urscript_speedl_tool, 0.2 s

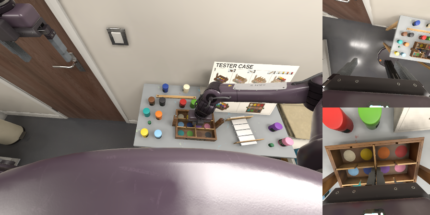R 196 693 264, 0 100 0, 100 0 -7, 3. L -333 256 301, 0 100 0, 100 0 0, 110. Base. Head 0 62. Camera 728, 0 88 47, 100 0 0

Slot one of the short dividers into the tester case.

speedl(in_tool([0.004, -0.001, -0.001, 0.00, 0.00, 0.00]), a=5) # right
rq_move(208) # right
speedl(in_tool([0.000, 0.000, 0.000, 0.00, 0.00, 0.00]), a=5) # left
rq_move(0) # left
set_base([0.000, 0.000, 0.00])
set_head([0.00, 0.00])
